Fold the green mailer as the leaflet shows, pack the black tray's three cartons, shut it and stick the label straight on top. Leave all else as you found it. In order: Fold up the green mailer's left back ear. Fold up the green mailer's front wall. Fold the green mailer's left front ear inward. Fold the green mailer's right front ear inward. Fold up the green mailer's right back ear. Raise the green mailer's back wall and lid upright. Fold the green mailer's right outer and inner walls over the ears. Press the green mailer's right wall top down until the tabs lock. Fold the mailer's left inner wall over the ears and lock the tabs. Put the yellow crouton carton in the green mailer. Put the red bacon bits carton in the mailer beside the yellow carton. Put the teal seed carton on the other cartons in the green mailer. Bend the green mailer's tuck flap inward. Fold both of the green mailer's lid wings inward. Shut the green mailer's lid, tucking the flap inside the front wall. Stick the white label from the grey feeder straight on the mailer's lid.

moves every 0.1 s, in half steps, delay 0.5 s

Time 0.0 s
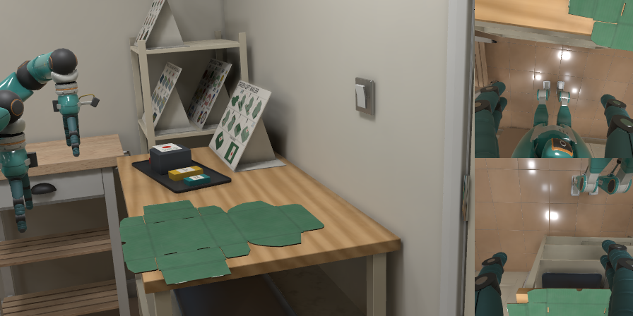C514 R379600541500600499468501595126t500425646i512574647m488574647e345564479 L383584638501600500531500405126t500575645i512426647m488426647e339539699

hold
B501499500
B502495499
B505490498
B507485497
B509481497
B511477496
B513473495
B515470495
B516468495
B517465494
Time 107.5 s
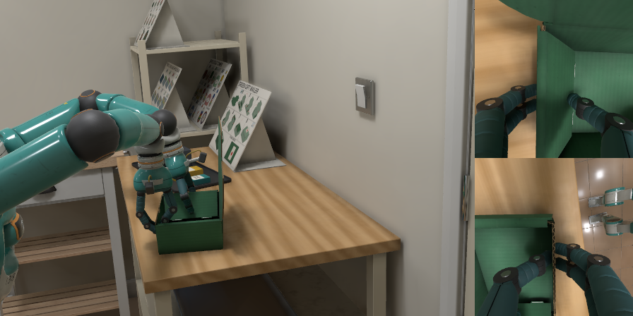C514 R446622570500600499401500490000t500492644i512506646m488506646e435550497 L464624611524597495503494400036t500527644i512474646m488474646e393561662

Lt500495499i500503499m500503499
Lm500503499
R502500500500500500500 L502500500500500500500t500493498i500503499m500503499
Lt500492498
R500502500 Lt500491498i500504499m500503499
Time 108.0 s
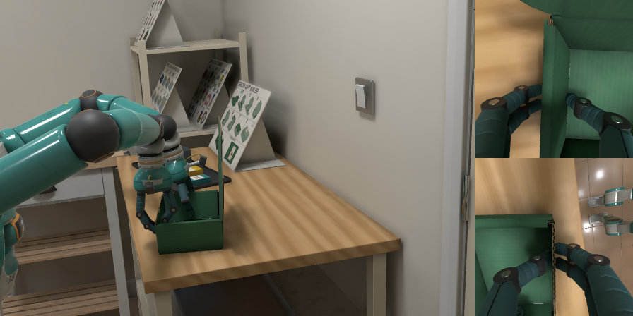C514 R446622570500600499401500490000t500492644i512506646m488506646e435550497 L464626613524597504505503400028t500524644i512479646m488479646e394561661

L500500502t500492498i500505499m500504499
Lt500491498m500505499
Lt500490498i500506499m500506499
L502502507490502500500t500489497i500507499m500507499
L503502513476504498500t500488496i500509498m500508498
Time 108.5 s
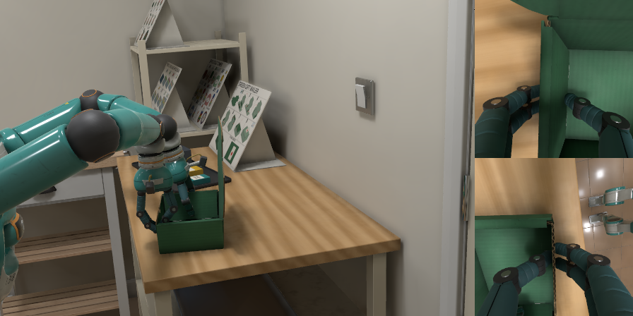C514 R446622570500600500401500490000t500492644i512506646m488506646e435550498 L464626613524597506505505400023t500522644i512482645m488482645e394561660

L502502515470506497500t500486495i500510497m500509497
L501500513474506498500t500484494
L502498509478504499500t500482493i500507498
L502498507480504499500t500481492
L503498505486504499500t500480492i500507498m500507499
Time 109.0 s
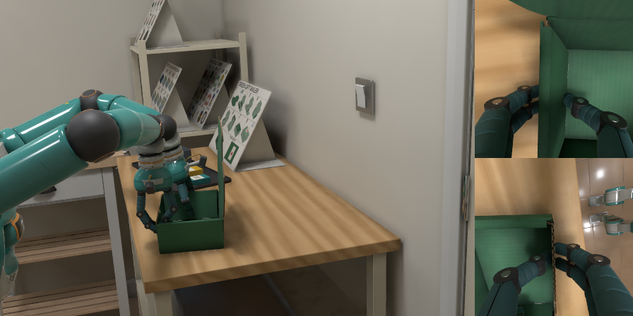C514 R446622570500600500401500490000t500492644i512506646m488506646e435550498 L464626613524597503505502400021t500521645i512482645m488483645e393561661

L501498504t500479491i500508497m500508498
L501496502496500499500
Li500509498m500508498
hold
hold
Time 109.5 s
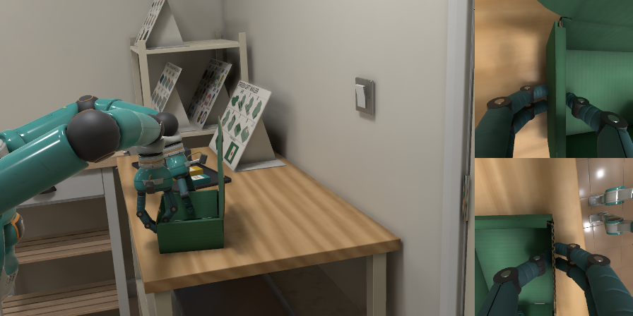C514 R446622570500600500401500490000t500492644i512506646m488506646e435550498 L464626615525595480500480402018t500521645i512486644m488486644e388566670

Lt500487495i500508498m500508498
hold
Li500509497m500509497
L500502498506498501500t500490496i500506498m500506498
L501504496520496501500t500493497i500503499m500503499
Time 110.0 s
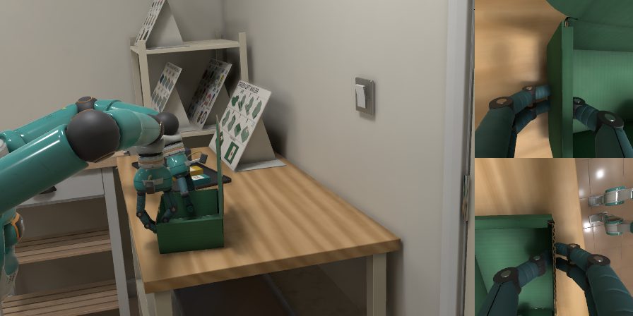C514 R446622570500600500401500490000t500492644i512506646m488506646e435550498 L464626615525594477499477403005t500512643i512490644m488490644e387567671

L500506494532492502500t500495498i500501500m500501500
L500506494536492503500t500497499
L499508496532492502500t500498499i500501500m500500501
L500508498526494502500t500499500i500501500
L500508500518496502500t500500501m500501500e515488475
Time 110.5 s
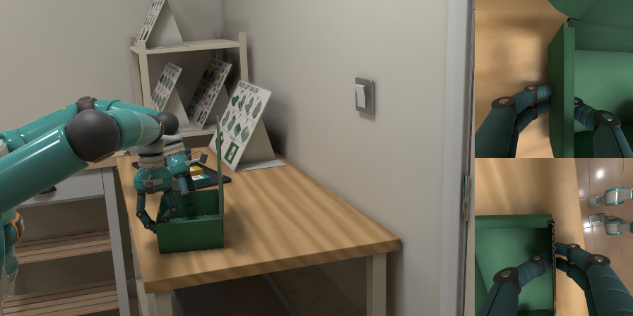C514 R446622570500600500400500490000t500492644i512506646m488506646e435550497 L464626615525595479500478402005t500513644i512490644m488490644e387566670

L500506500e508492485
Li500501500
hold
hold
L500500500496500499500t500496499i500502500m500502500
